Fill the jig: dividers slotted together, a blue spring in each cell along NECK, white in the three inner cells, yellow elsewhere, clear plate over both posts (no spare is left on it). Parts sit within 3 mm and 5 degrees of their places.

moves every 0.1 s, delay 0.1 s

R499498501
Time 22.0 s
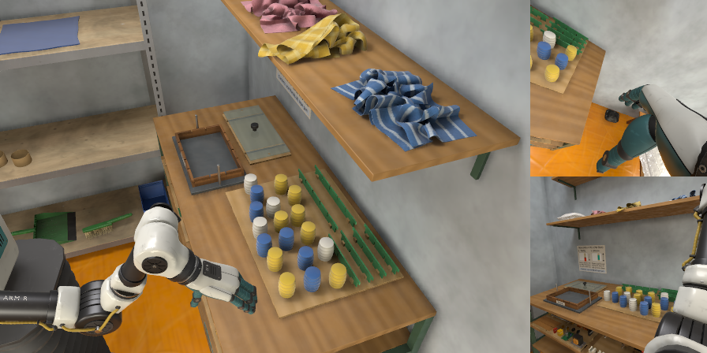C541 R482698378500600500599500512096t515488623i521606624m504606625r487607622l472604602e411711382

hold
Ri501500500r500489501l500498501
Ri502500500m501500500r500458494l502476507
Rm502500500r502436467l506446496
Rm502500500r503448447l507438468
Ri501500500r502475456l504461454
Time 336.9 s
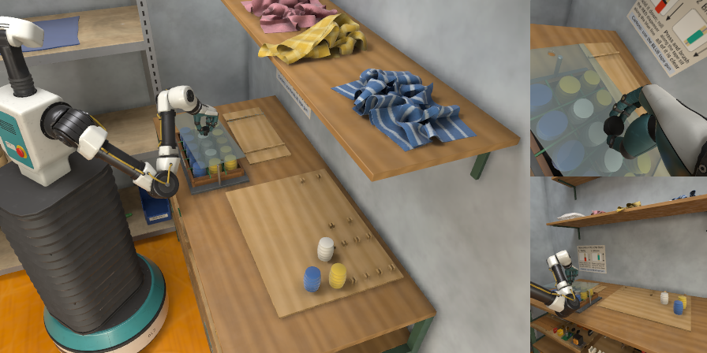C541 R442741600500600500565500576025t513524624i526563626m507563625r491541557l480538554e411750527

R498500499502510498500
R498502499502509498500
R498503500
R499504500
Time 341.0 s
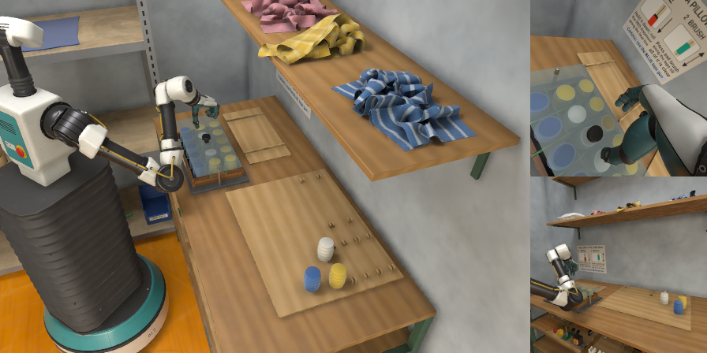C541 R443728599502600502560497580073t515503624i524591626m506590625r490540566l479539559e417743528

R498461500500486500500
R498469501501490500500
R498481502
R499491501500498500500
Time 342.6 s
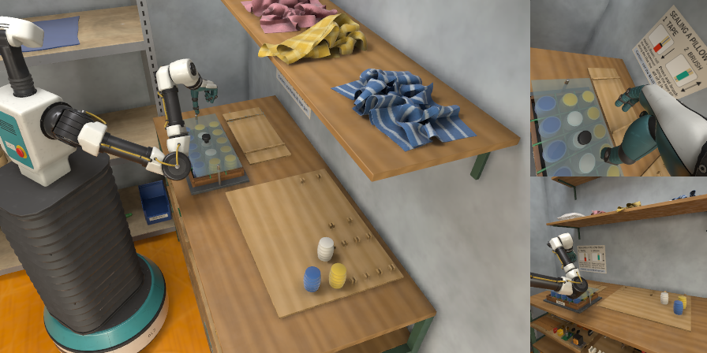C541 R443714599501600502544497590073t515503624i524591626m506590625r490540566l479539559e425730528

done
